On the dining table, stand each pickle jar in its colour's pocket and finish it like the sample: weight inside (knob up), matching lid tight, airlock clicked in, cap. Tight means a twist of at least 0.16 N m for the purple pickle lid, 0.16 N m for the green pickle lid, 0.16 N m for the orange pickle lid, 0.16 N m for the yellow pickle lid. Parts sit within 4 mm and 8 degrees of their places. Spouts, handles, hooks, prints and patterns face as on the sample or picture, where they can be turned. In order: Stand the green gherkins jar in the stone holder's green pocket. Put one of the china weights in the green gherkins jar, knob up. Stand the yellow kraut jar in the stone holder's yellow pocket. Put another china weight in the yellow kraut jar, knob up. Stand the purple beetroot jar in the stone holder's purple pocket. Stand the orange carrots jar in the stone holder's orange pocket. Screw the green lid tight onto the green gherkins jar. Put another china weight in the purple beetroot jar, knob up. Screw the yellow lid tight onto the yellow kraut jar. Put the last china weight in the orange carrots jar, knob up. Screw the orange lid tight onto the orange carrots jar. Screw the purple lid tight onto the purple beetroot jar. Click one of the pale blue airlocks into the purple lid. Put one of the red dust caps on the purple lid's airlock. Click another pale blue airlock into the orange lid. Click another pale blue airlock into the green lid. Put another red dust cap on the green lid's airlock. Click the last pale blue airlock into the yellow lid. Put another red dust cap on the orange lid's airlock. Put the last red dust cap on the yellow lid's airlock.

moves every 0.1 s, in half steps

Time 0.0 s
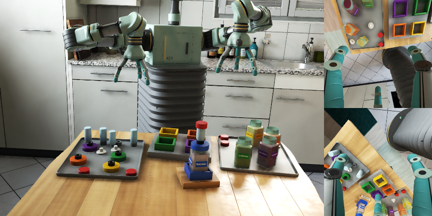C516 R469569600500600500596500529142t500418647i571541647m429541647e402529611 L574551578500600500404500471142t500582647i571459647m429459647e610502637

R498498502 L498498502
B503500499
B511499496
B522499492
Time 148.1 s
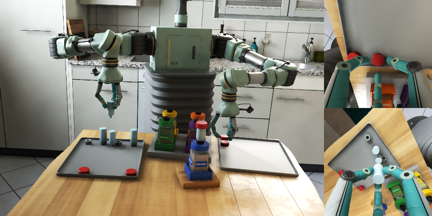C516 R452585552500600500594500535023t500481646i518510646m483510646e395537586 L567617566500600500542500409047t500531647i527484647m473484647e631558591

R647458473
R649458473500502500500t500507497i491495496m509494496
R649458471t500508497i490494496m510494495
R649460471m511494495
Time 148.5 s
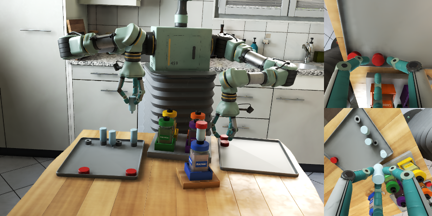C516 R471579549500600500594500534023t500481646i517510645m483510646e411535569 L567618566500600500542500409047t500531647i527484647m473484647e631558591

R649460471
R651466472i491495496m510494495
R653474472t500507497i492496496m509495496
R653484472t500506498i493496497m508496497
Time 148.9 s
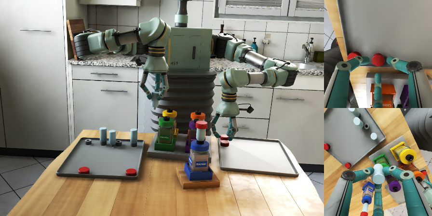C516 R493573545499600500594501534023t500481646i517510646m483510646e431532557 L567618566500600500542500409047t500531647i527484647m473484647e631558591

R653494472t500505498m507496497
R653498472i494497497
R649504471m506496497
R641510474t500504499i495497498m506497498
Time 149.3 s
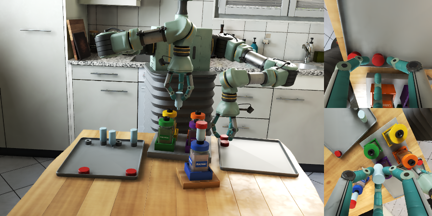C516 R518571541499600500594501534023t500481646i518511646m483510646e452530551 L567618566500600500542500409047t500531647i527484647m473484647e631558591

R614516477m505497498
R582520484
R548518490t500504498i496498498
R523512494500500498500t500503499i497499499m503498499
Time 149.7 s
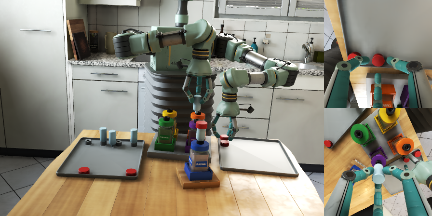C516 R532574539499600500594501534024t500481647i518511646m483510646e466531549 L567618566500600500542500409047t500531647i527484647m473484647e631558591

Rt500502499i498499499m502499499
hold
Rt500501499i499499499
Rt500502499i498498499
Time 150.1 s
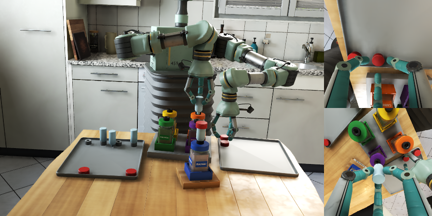C516 R533574539500600500594500534025t500481646i518511646m482511646e467531549 L567618566500600500542500409047t500531647i527484647m473484647e631558591

R501504496t500505498i494497498m506497497 L501504496
R499510494t500511495i486492493m514492493 L499510496
R497518493t500519490i477487486m523487486 L499520494
R495530491t500521489i474485483m526485483 L501532494
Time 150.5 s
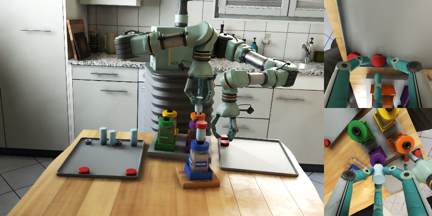C516 R533575538500600500594500534022t500482646i517510645m484510645e467532549 L567619566500600500542500409047t500531647i527484647m473484647e631558591

R497540493i475486484m525486484 L503540494
R499548494t500519490 L513536494
R501550496m524486484 L523524494
R501548496i476486485 L532512493
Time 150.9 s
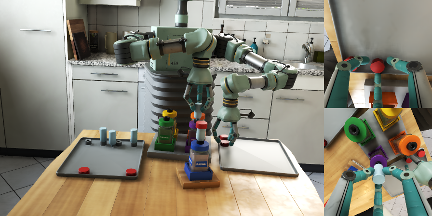C516 R533580538500600500594500534021t500483646i517510645m484510645e466536549 L568623565500600500542500409047t500531647i527484647m473484647e632561592

R500546498 L536506494
R501542496 L534504494
R501546496 L528504493
R501544496t500521489i475485484m525485484 L516508491
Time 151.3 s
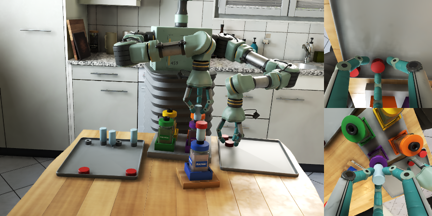C516 R533583538501600499594500534021t500483645i517510644m484510645e466538549 L574623565500600500542500409047t500531647i527484647m473484647e635560595

Rt500522487i473484482m527484481 L503512492
R499536496t500524486i471483480m529483479 L493516493
R499528496t500525485i470482478m530482477 L491516494
R499514496t500528483i467481475m533480474 L493514495
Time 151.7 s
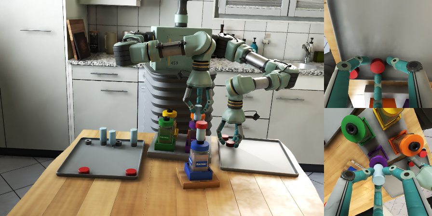C516 R533583538501600499594500534020t500483645i517510644m484509644e466538549 L573625565500600500542500409047t500531647i527484647m473484647e635561595

R499502496t500530481i465480472m535480471
R501494496m535479471
R501490496
R500490498 L498502498
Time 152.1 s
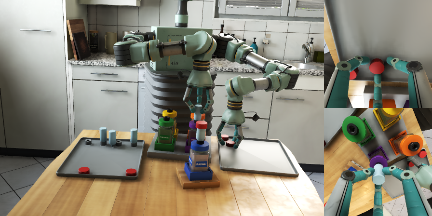C516 R533583538500600500594500534020t500483645i517510644m484509645e466537549 L573625565500600500542500409047t500531647i527484647m473484647e634561595

R500490498
Rt500529482i466480473m535480472 Lm499501500
hold
hold
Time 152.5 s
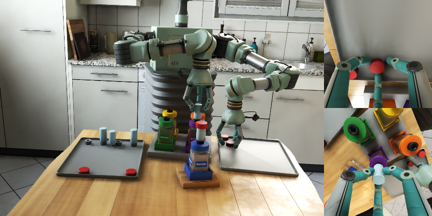C516 R533582538500600500594500534021t500483645i517510644m484510645e466536549 L573625565500600500542500409047t500531647i527484647m473485647e634561595

Rt500528483i466480474m534480473
hold
Ri467481475m533480474
Rt500527484m532481474 L498504498
hold
Rt500526484i468482476m531481475
hold
Rt500526485i469482477m531482476
Rm531482477
Rt500525485
hold
R500504498t500513494i483490491m517490491 Lt500495500i496502500m505502500
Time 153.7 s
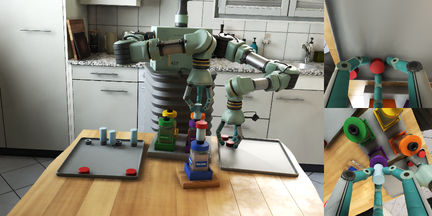C516 R533581538500600500594500534021t500483645i517510645m484510645e466536549 L573625565500600500542500409047t500531647i527484647m473485647e634561595

R500510498t500501500i499500500m501500500
R500514498t500499500i501501500m499501500 Lt500495500i496503500m505502500
R501512496t500498499i502501499m498501499 Lt500497499i495503498m505503498
Rt500497499i502501499m498501499 Lt500488496i485509494m515509493
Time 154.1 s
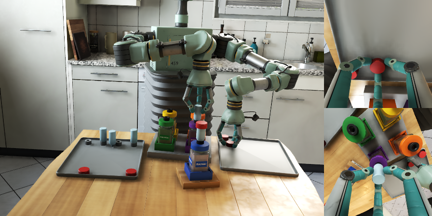C516 R533583538500600500594500534026t500480645i519511645m482511645e466537549 L573625565500600500542500409034t500525646i522488646m479488646e634561595

Rt500493500i506503500m494503500 Lt500499500i499501500m501501500
R501498496t500492501i507504501m493504501 L499504496t500495499i494503498m507504498
R501484496i504502501 Lt500490496i487507494m513507494
R501456496i502501501 L497496495t500488495i485508493m515508493
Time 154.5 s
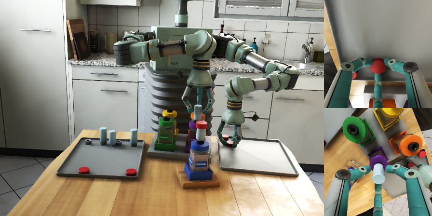C516 R533582538500600500594500534041t500472646i525514646m476514646e466537549 L573625565500600500542500409030t500524646i520489645m481489646e634561595

R501424496t500498501 L495482495t500491496i489506495m511506495
R482408501500492500500m499500501e481434503 L484456487t500494497i491505496m509505496
R446412509500480500500e446436507 L468426476t500495498i493504497m508505497
R410444517500468500500e407454512 L449400465m507504497
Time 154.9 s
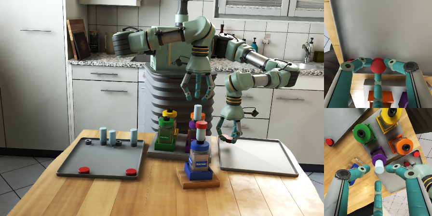C516 R530569539500600500592500538043t500471647i525514646m474515647e465529549 L571619563500600500542500409030t500524646i520489645m481489646e633559593

R381488520500458500500e373480518 L433384454t500494498i492504497m508505497
R366526523502454500500e362504524 L424376448t500493498i491504496m509505496
R362550524502452500500e352524533 L420374445
R363560527502452500500 L418372445
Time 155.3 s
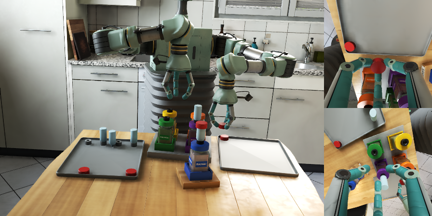C516 R513570542500600500583500556043t500470647i525514646m474515647e447528552 L561603557500600500542500409030t500524646i520489645m480489646e625548584

R365564527502450500500 L418372445t500494498i492504497m508504497
R365566527502450500500 L418372445t500495498i494504498m507504497
R365568527502450502500 L418374445i494503498
R366570525500452502500 L415384442500502502500t500496499i495503498m506503498
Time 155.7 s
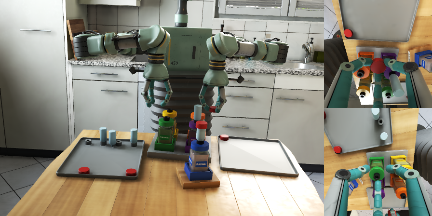C516 R490581546500600500564500577043t500470647i525514646m474515647e427533559 L548581548501600500542500409031t500524646i520489646m480489646e612534576

R368570525500452500500 L410402437m505503498
R368570525500452500500 L413430438t500497499
R367570527502452500500 L426462446i496502498m504502498
R367570527502452500500 L446486460t500498499i497501499
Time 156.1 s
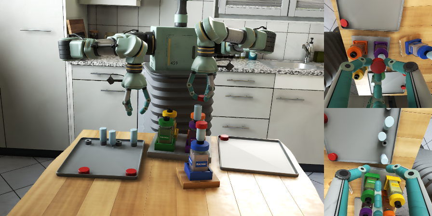C516 R470591550500600500544500590043t500470647i525514646m474515647e409537571 L535571540500600500542500409031t500524646i521489646m480489646e598524571

R369570528502452502500 Lm503501499
R372566526500452502500 Lt500497499i496502499m504502499
R376564525500454502500 Lt500495498i494503498m506504498
R391556521500460500500 Lt500494498i493504497m507504497
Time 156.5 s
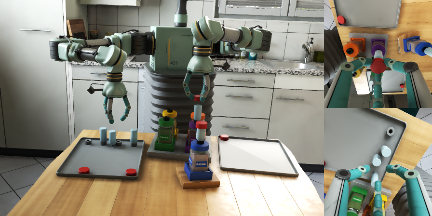C516 R454599554500600500524500597043t500470647i525514646m474515647e395539586 L533570538500600500542500409031t500524646i521488646m480489646e593523570

R414546517500468500500 Lt500495498
R441532510500478500500
Li494503498m506503498
hold
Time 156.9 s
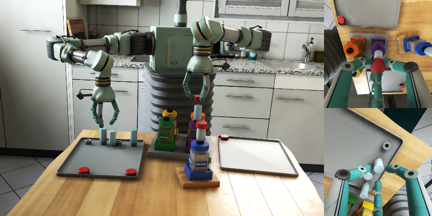C516 R442605557500600500509500600043t500470647i525514646m474515647e389540596 L533570538500600500542500409031t500524646i520489646m480489646e593524570

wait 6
L503502496
hold
hold
R502510498 L501512494t500492497i489506495m511507494
R502520498 L501524494t500486494i481511490m519511489e502516498
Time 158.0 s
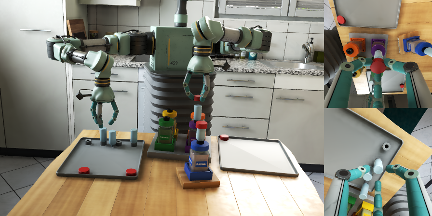C516 R442605557500600500509500600043t500470647i525514646m474515647e389540596 L533570538500600500542500409030t500524646i520489646m480489646e593524570

R502538498 L501534494t500484493i479512488m521512488
R502552498 L501540494t500483492m521512488
R502552498 L501542494i479511488
R500544498 L503542496
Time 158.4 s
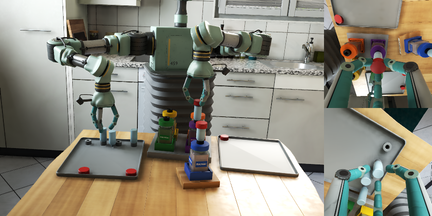C516 R442611557500600500509500600043t500470647i525514646m474515647e389542596 L533575538500600500542500409029t500523645i520489645m481489645e593528570

R500530498 L503542496t500483492i478512487
L503538496m522513487
L503532496t500482492i477513487m523513487
hold
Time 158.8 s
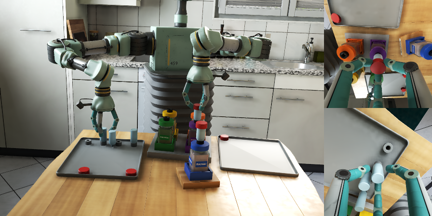C516 R442614557500600500509500600043t500470647i525514646m474515647e389543596 L533579538500600499542500409028t500523645i519489645m481489645e594531570

L503518496t500481491i476514486m524514485
L503514496
L501510496
L501508496
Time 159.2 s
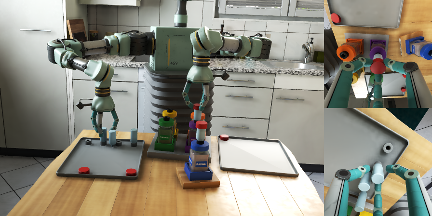C516 R442615557500600500509500600043t500470647i525514646m474515647e389543596 L533579538500600499542500409028t500523645i519489645m481489645e594531570

hold
L503508496
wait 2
Rt500506500i496498501m505497500 Lt500490496i487507494m513507494
Lt500499500i499500500m501500500
Rt500506500i496498500m505497500 Lt500502500i501499500m499499500
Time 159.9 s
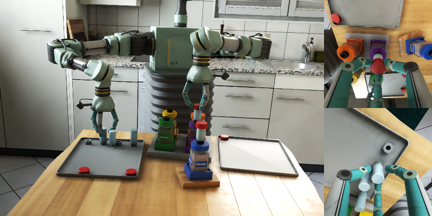C516 R442614557500600500509500600036t500475647i523513647m477513647e389543596 L533579538500600499542500409030t500523645i520489645m480489645e594531570

Rt500505500i495497500m505497500 Lt500503500i502499500m498499500
Rt500505499i494497498m505497498 Lt500504500i503499500m497499500
Rt500513494i483490492m516491492 Lt500506500i506497500m494497500
Rt500502499i498499499m502499499 Lt500505501i506497501m494496501
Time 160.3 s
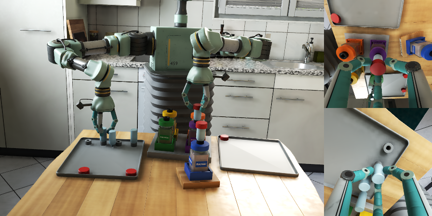C516 R442615557500600500509500600026t500480647i518511646m482510646e389543596 L533580538500600500542500409036t500527645i522487645m478487645e594531570

Rt500504498i495497498m506497498 Lt500504501i505497501m495497501
Rt500508497i490494496m511494496
Rt500513495i484491492m516491492
R503494496 L501496496t500501500
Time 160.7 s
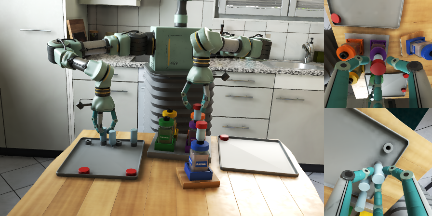C516 R442614557500600500509500600023t500481646i517510646m483510646e389543596 L533580538500600500542500409048t500532646i528484646m472484646e594531570

R503482496t500511495i486492493m513492493 L501482496
R503454496t500509496i489494494m511493494 L506460499t500501500
R504420499t500507497i491495496m509494496 L516430501
R514392498t500506498i492496497m508495497 L543424510
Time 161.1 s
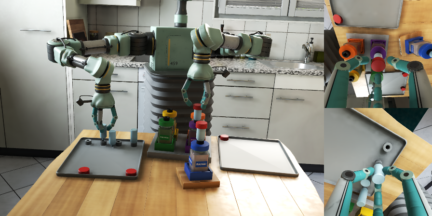C516 R442609557500600500509500600023t500481646i517510646m483510646e389541596 L533575538500600500542500409048t500533646i528484646m472484646e594528570

R530372501t500505498i493496497m507496497 L579440522
R558380504t500505498i494496497m506496497 L612470532
R592402506t500504499i495497498m505497498e529464448 L633496538
R623426507t500503499i496498498m504497498e550470426 L643512540
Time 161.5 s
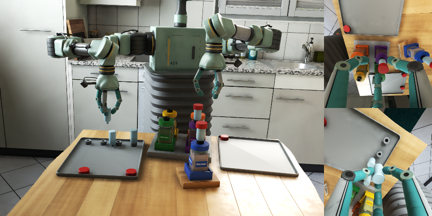C516 R448592557500600500509500600024t500481646i518510646m483510646e391536592 L546568542500600499542499409049t500533646i528484646m472484646e607523574

R639442508i497498499e567472408 L645520540
R646450512t500502499m502498499e583472401 L645524542
R648452512i498499499m502499499e597476397 L645522544
R650452512t500501499i498499499m501499499e607472399 L645522544
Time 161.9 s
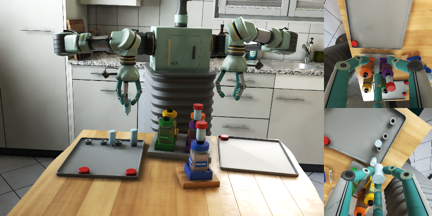C516 R468583559500600500509500600025t500480647i518510646m482510646e403533576 L567570548500600499542500409049t500533646i528484646m472484646e626525584

R650454512e623474402 L645522544
R652454513t500503499i497498499m503498499 L645524544
R652454513t500506498i494496497m507496497 L645524544
R652458511t500509496i490494495m511494495 L645524542
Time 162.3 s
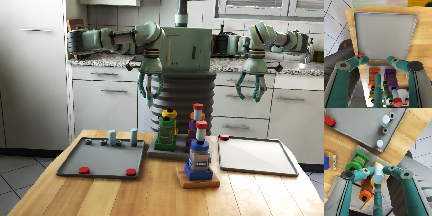C516 R490576561499600500509500600024t500480646i518510646m482510646e422530562 L588573555500600499542500409049t500533646i528484646m472484646e642527597

R652468513t500508497m510495496 L643522541
R654480511t500506497i492495496m508495496 L641522541
R656492513t500506498i492496497 L635520540
R654498511i493496497m507496497 L618518535
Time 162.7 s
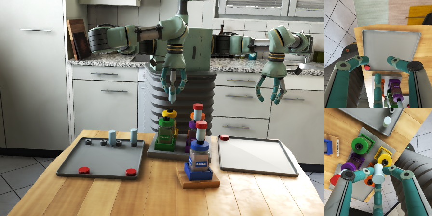C516 R513572563499600500509500600023t500481646i518510646m483510646e445527552 L609576562499600500542500409049t500533646i528484646m472484646e653528612

R650504512i492496497 L591516526
R628510508 L560510517
R598518507t500505498i494497497m506496497 L533506508
R562522503t500504498i494497498m505497498
